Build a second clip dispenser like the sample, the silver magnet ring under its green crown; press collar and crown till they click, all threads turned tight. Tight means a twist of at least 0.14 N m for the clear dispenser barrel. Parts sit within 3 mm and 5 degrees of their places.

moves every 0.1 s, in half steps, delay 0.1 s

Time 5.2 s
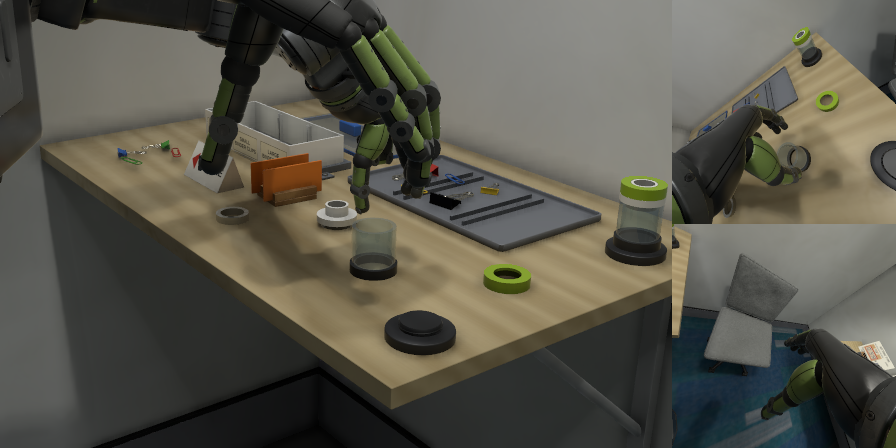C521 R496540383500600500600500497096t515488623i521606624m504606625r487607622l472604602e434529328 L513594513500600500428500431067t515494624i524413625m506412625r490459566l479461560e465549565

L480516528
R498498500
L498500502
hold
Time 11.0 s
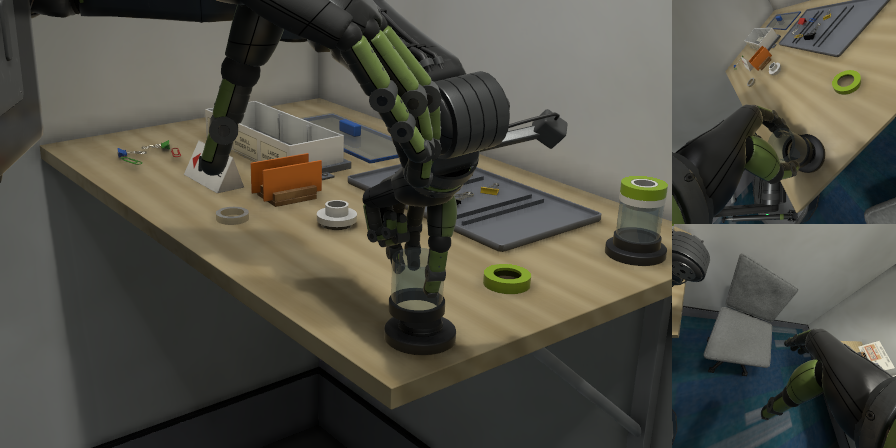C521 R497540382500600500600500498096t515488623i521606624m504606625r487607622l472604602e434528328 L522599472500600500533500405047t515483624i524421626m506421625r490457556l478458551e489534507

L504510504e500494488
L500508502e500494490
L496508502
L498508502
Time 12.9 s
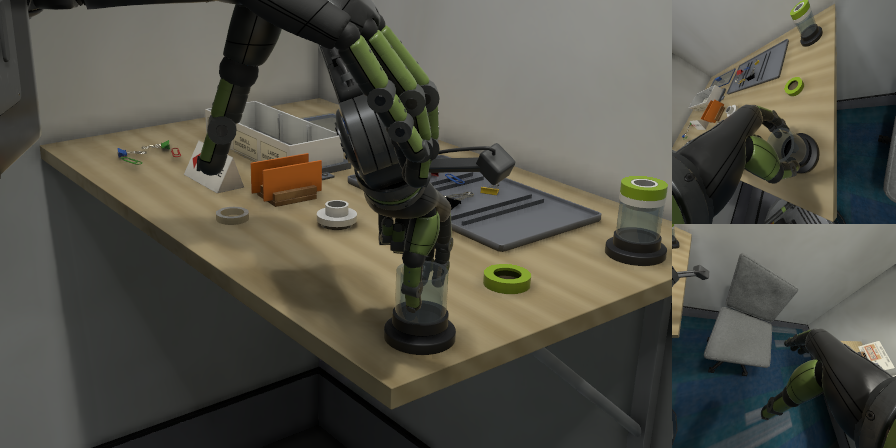C521 R496540383501600500600499498096t515488623i521606624m504606625r487607622l472604602e435529328 L523603473500600500439500421047t515483624i523421625m506421625r490457556l478458551e489524518

L498508500500604500500e489496578
L500508500500606500500e483490584
L500508500498606500500e479486578
L498508500498604500500e473484580
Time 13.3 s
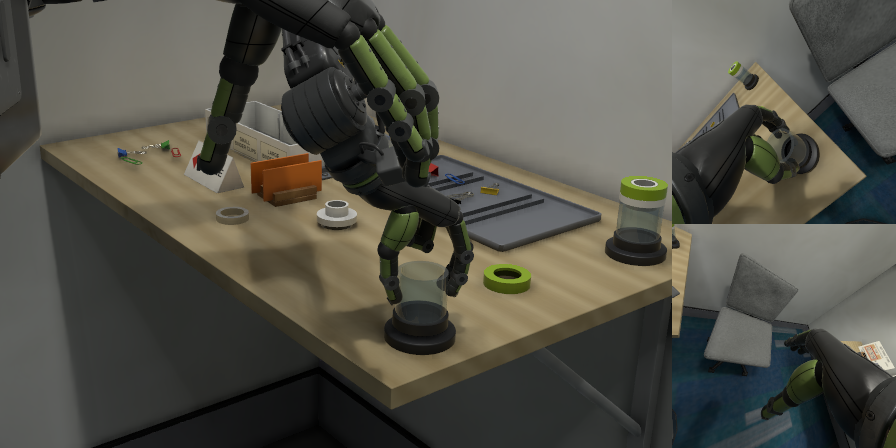C521 R496540383501600500600499498096t515488623i521606624m504606625r487607622l472604602e434528328 L523603473500600500401500487047t514484624i523422625m506422625r490457556l478458551e485521535

L498510500500604500500e471482572
L498510500500604500500t503482497i500506499e473482558
L498510500500598500500e481472534
L496512500498592502500e492452496
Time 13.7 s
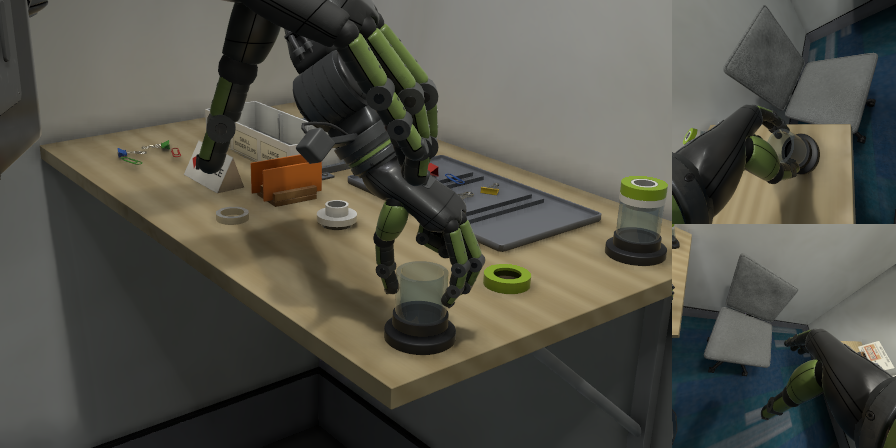C521 R496540383501600500600499498096t515488623i521606624m504606625r487607622l472604602e434528328 L523604473500600501413500550047t515485624i524423625m506423625r490457556l478458551e480515546

L496510500498572502500t503481497e501442466
L496510500498546500500t503480497i499507500e505454456
L494510498500528502500t503479496m500506499e505474464
L498508498500522500500i499507499e504504492
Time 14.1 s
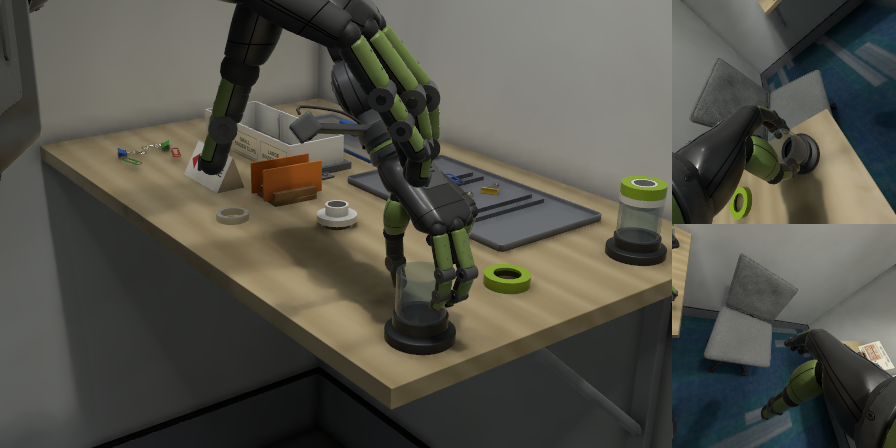C521 R496540382500600500600500497096t515488623i521606624m504606625r487607622l472604602e434529328 L523603473500600501440499580047t515485624i524423625m505423624r490457556l478458551e480503539

L500508500498522500500e501544534
L498508500498522500500t503480497i499506499m501505500e497568554
L498508500500522500500e495570548
L498508500500522500500e497566534
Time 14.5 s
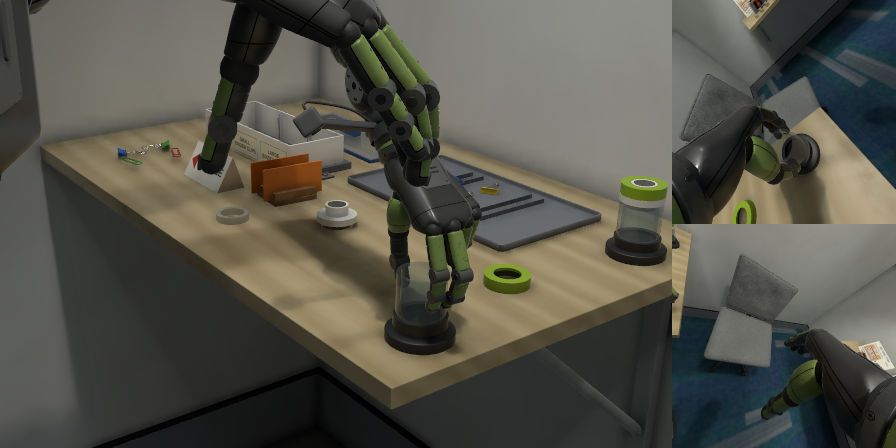C521 R496540383500600500600500497096t515488623i521606624m504606625r487607622l472604602e434529328 L523604473500600500454500589047t517485624i523423625m506423625r490457556l478458551e479514547

L498508500500522500500e496560526
L498510500500526500500t499480497e494564524
Re498496500 L498510500500544500500e494588518
L498510502500566502500e498604502
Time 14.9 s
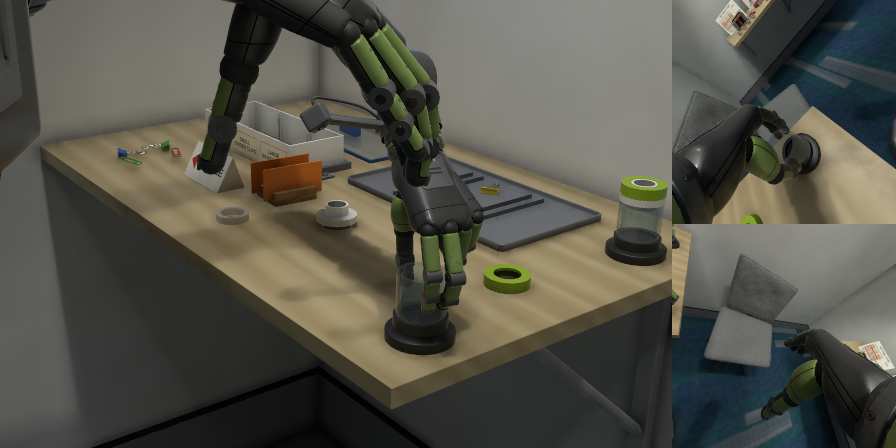C521 R496540383501600500600499498096t515488623i521606624m504606625r487607622l472604602e434528328 L523603473501600501474499596047t517485624i523423625m506424625r490457556l478458551e478528553

L498510504500580502500e508590476
L498512502498592502500t498481497m500504499e523560444
L498512502500602502500t498482497e533534419
L496512502500604502500e536520401
